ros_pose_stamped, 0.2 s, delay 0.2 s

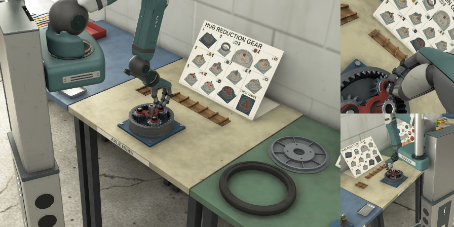R 416 115 90, 1 0 -100, 96 27 1, 7, tips 15 35 125, 24 58 125, 7 56 123. Base. Camera -263 -1368 1084, 37 76 -54, 91 -42 3
pose: {position: {x: 0.4159, y: 0.1148, z: 0.0901}, orientation: {x: 0.604, y: 0.797, z: 0.002, w: 0.003}}
gripper: {position: 0.0066}
thumb: {thumb_x: 0.0152, thumb_y: 0.0355, thumb_z: 0.1246}
index: {index_x: 0.0235, index_y: 0.0578, index_z: 0.1251}
middle: {middle_x: 0.0066, middle_y: 0.0564, middle_z: 0.1235}
base: {forward: 0.0000, left: 0.0000, turn_left: 0.000}

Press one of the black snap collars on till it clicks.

pose: {position: {x: 0.4148, y: 0.1146, z: 0.0722}, orientation: {x: 0.604, y: 0.797, z: -0.001, w: 0.001}}
gripper: {position: 0.0091}
thumb: {thumb_x: 0.0151, thumb_y: 0.0347, thumb_z: 0.1244}
index: {index_x: 0.0242, index_y: 0.0585, index_z: 0.1259}
middle: {middle_x: 0.0064, middle_y: 0.0600, middle_z: 0.1269}
